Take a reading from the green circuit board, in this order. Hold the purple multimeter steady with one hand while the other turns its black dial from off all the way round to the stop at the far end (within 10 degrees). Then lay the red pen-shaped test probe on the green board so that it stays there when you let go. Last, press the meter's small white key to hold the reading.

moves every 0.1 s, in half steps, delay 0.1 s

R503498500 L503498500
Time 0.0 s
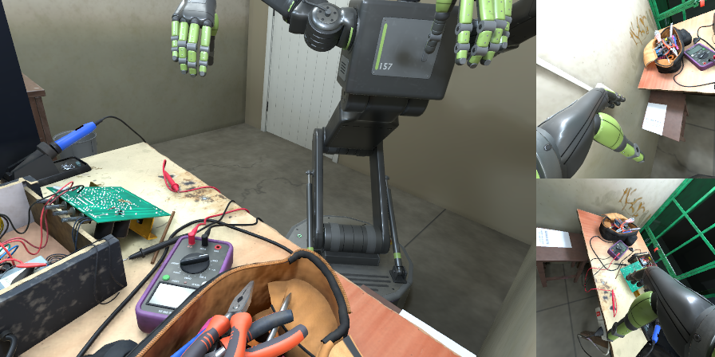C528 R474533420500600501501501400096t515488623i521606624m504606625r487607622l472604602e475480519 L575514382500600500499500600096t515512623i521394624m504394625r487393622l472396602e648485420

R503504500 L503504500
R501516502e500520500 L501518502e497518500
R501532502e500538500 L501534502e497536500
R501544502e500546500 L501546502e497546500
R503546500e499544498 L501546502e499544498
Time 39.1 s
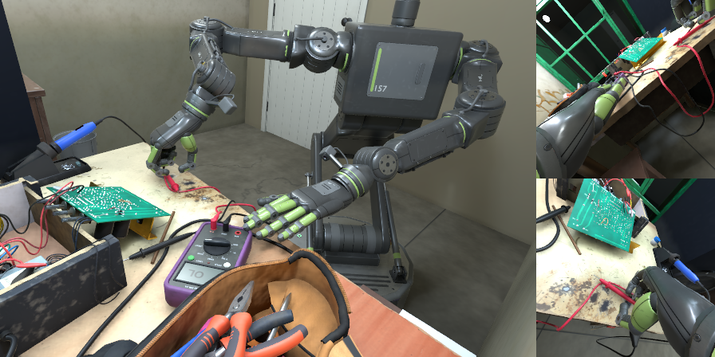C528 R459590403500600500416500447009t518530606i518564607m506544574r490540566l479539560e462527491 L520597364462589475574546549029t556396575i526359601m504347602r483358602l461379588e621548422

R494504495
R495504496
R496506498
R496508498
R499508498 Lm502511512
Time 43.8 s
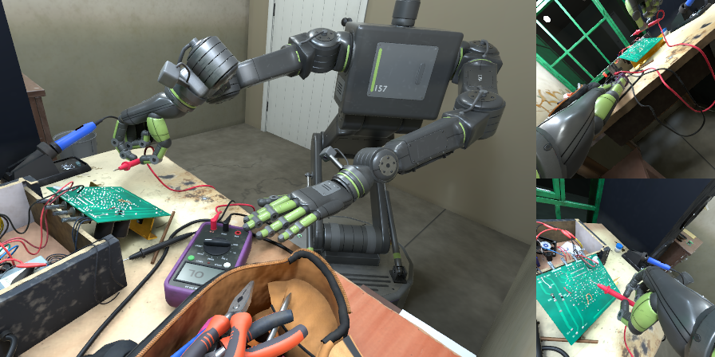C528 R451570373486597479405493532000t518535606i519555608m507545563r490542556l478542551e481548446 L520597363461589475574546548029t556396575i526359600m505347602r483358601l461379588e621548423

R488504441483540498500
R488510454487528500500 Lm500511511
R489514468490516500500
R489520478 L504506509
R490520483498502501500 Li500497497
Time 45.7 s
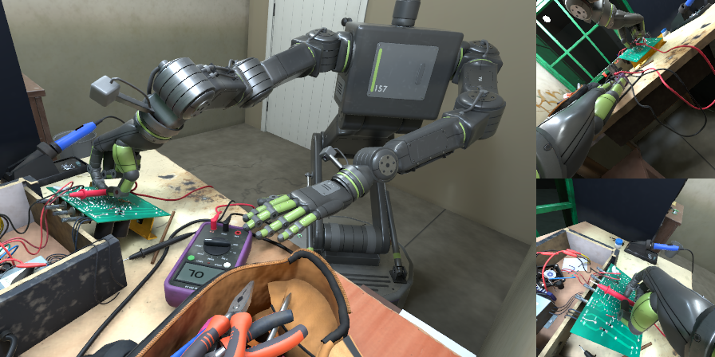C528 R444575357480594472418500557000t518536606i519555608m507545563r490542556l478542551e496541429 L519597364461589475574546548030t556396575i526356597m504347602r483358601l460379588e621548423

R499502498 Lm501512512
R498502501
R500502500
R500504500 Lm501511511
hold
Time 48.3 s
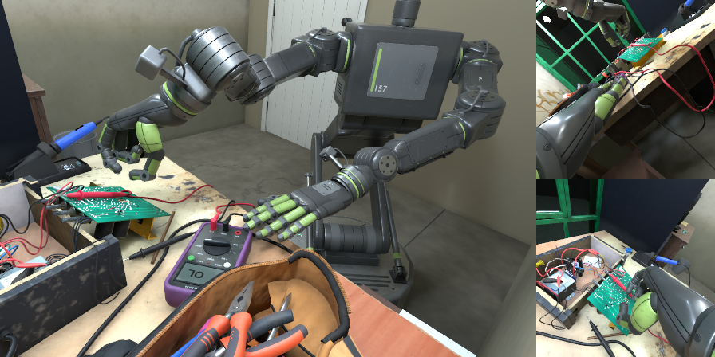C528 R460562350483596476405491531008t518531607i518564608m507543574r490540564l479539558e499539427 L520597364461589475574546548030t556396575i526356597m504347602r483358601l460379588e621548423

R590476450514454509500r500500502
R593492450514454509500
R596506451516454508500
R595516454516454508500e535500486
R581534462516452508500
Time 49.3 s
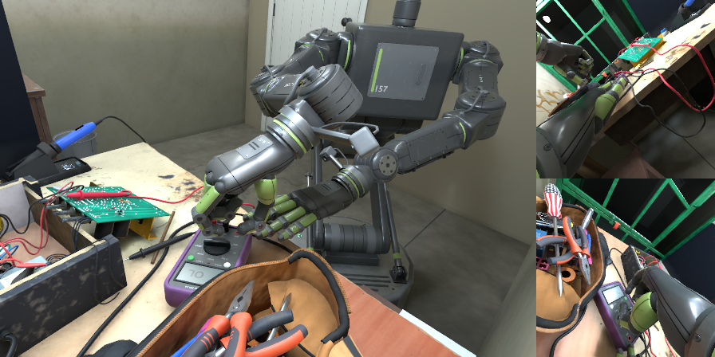C528 R497571331482598489414479453008t518531607i518564608m507543574r490540566l479539559e510544422 L520597364461589475574546548030t556396575i526356597m504347602r483358601l460379588e621548423

hold
hold
Rt503501501i499503503m500500502
R501498502t524513502i498517510m499503518r500499505l500500502
Rt541531495i501550507m497528545r498509534l500499514
Rt542547481i503568490m497579543r494551553l493522540 Lm500511510
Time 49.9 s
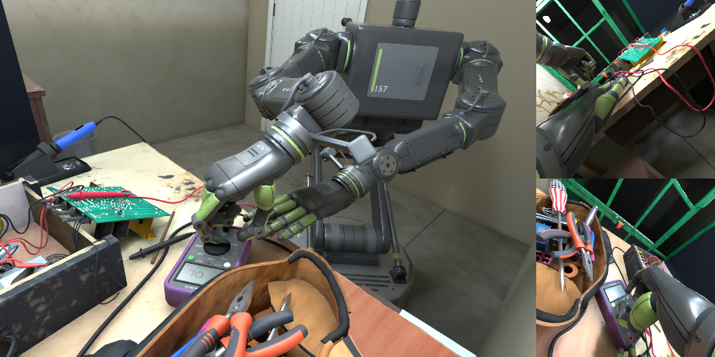C528 R497573331482598490415480452008t525533609i517570612m506543579r490540567l479539560e510544422 L520597364461589475574546548030t556396575i526356597m505347602r483358601l460379588e621548423

Rt521553470i508555481m499598512r493595530l483566536
Rt498544471i509526485m501579481r494587500l479577511
Rt487528481i506509492r499548482l487558485
Rt490511493i502499501m501510491l497523485 Lm501511511
Rt497496504i494478517m499479514r501495504l500506496 Lm501512511
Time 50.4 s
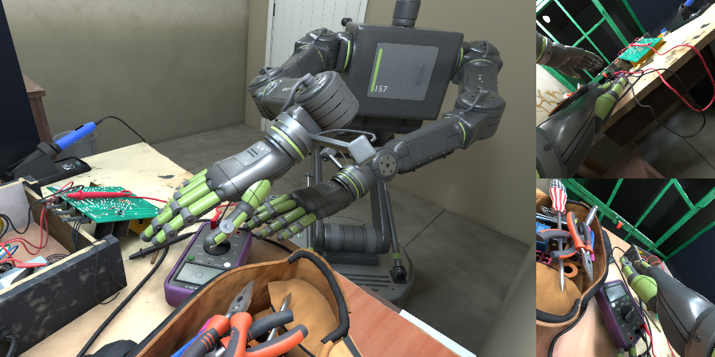C528 R497573331482598490415480452030t559602575i526641600m504652604r482637605l459617590e510544422 L519597364461589475574546548030t556396575i526356597m504347602r483358601l460379588e621548423

Rt495479512i491446528m499427519r502457516l502485510
Rt486464512i492421521m501400485r505415497l510441513
Rt473456503i498432506m503422455r506417460l517423482 Lm501511511
Rt472463495i501460497m502467455r505452451l514443459
Rt481478495i501485497r502487469l510480462
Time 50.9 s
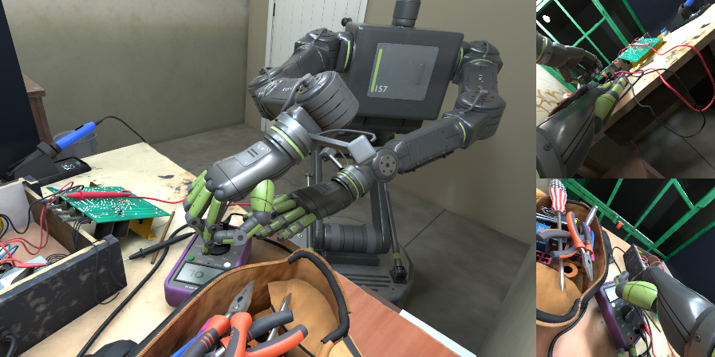C528 R497573331482598490415480452000t537562586i517556627m506545587r489544588l471546588e510544422 L519597364461589475574546548030t556396575i526356597m504347602r483358601l460379588e621548423

Rt491489497m500499493l503498484 Lm501512512
Rr500500494l501500495
R504504502t498498499 Lr500501500
R508516504t499499498i500499500 Lr499497496
R508524504t499500498 Lm501511511
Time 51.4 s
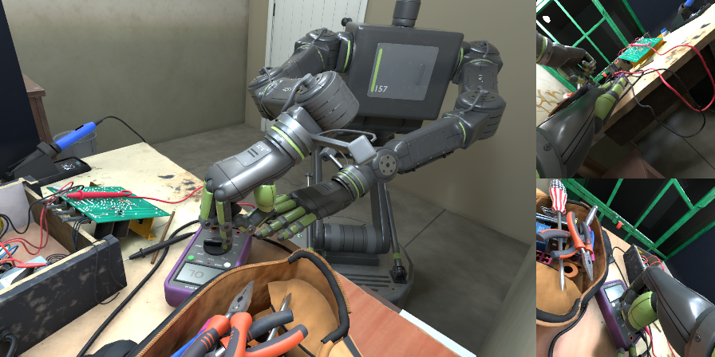C528 R497574331482598490415480452000t522544582i517548625m506543574r490540567l478539560e510545422 L520597364461589475574546548030t556396575i526356597m504347602r483360603l460379588e621548423

R504524502t499500499
R501518502
R501512502
R501506502 Lr500497496
R501506502
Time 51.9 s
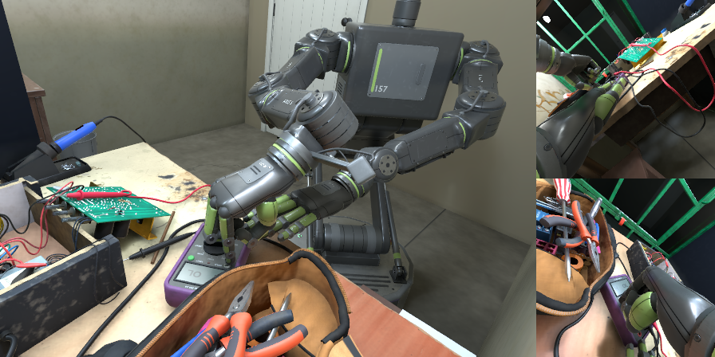C528 R498579332482598490415480452000t521544581i517548624m506543574r490540567l478539559e510548423 L520597364461589475574546548030t556396575i526356597m504347602r482358601l460379588e621548423

hold
R501504502
Lm502511511
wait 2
R501480502 L503492508
R504456505 L502474506e505492496
R508438521 L502456506e508484494
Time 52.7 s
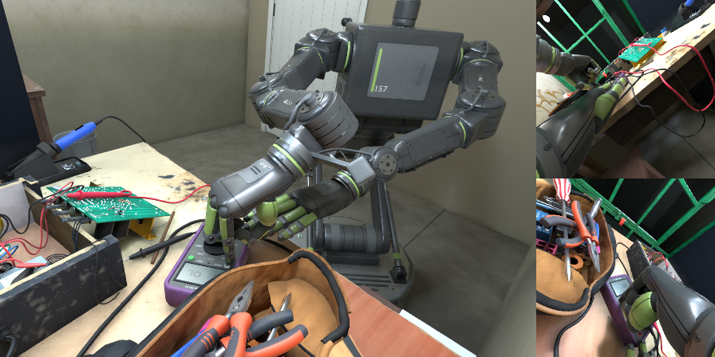C528 R498577331482598490415480452000t521544581i517548624m506543574r490540567l478539559e509546423 L520596364462589475575545549029t556396575i526356597m505350605r483358601l460379588e621547422

R511432542 L506446508
R514434555 L518446514m499498498
R518444557 L531456524m499493493
R515458546 L543458528m499492492
R510470533500500500500 L547456530m499493493
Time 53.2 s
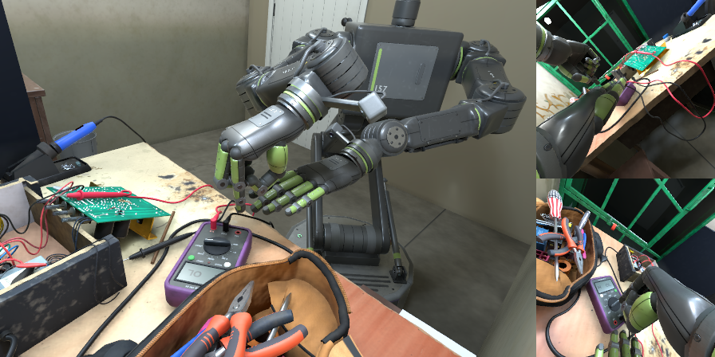C528 R501561343482598490415479452000t521544581i517548624m506543574r490540567l478539559e501545427 L524584367463590476575544549027t556396575i526356597m505352608r483358601l460379588e632542418

R506484518 L539462526
L526474521
L514486512
hold
hold
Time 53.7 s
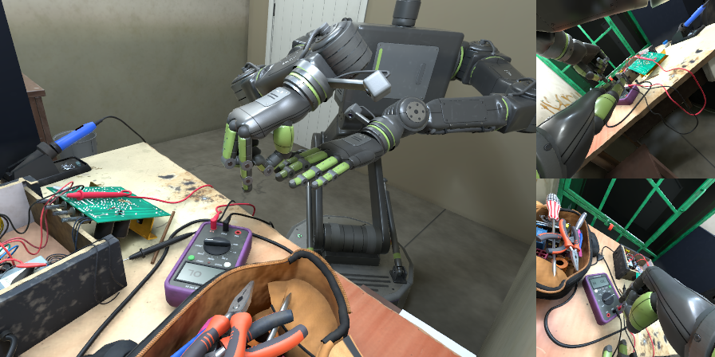C528 R502559346482598490415480452000t521544581i517548624m506543574r490540567l478539559e500545427 L531577372463590476575544549030t556396575i526356597m504347602r483358601l460379587e640540416

hold
hold
hold
L500498500
hold
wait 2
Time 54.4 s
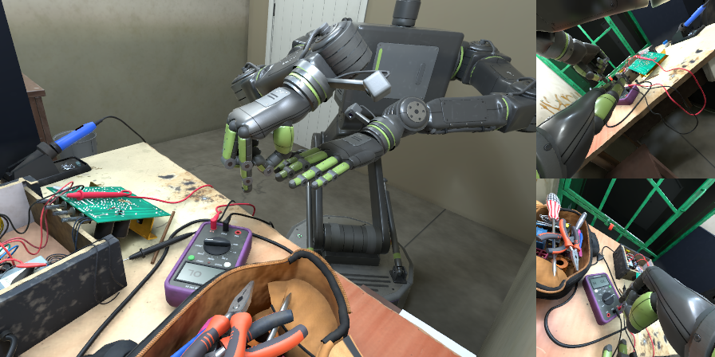C528 R502559346482598490415480452000t521544581i517548624m506543574r490540567l478539559e500544427 L531577371463590476575544549030t556396575i526356597m504347602r483358601l460379587e640540416

hold
hold
hold
hold
hold
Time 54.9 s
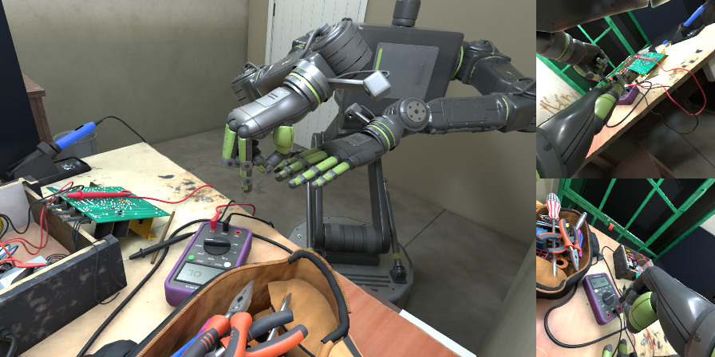C528 R502559346482598490415480452000t521544581i517548624m506543574r490540567l478539559e500544427 L531577371463590476575544549030t556396575i526356597m504347602r483358601l460379587e640540416

hold
hold
hold
hold
hold
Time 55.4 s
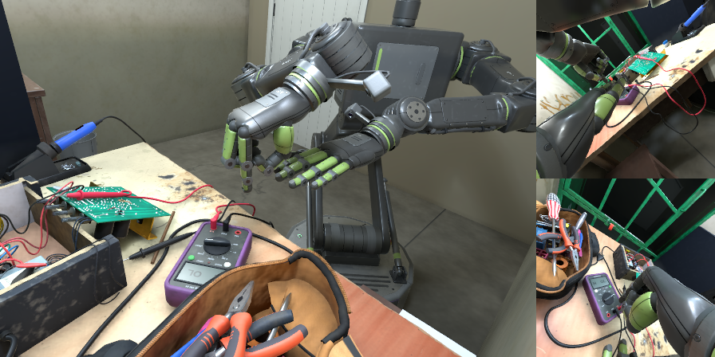C528 R502559346482598490415480452000t521544581i517548624m506543574r490540567l478539559e500544427 L531577371463590476575544549030t556396575i526356597m504347602r483358601l460379587e640540416

done
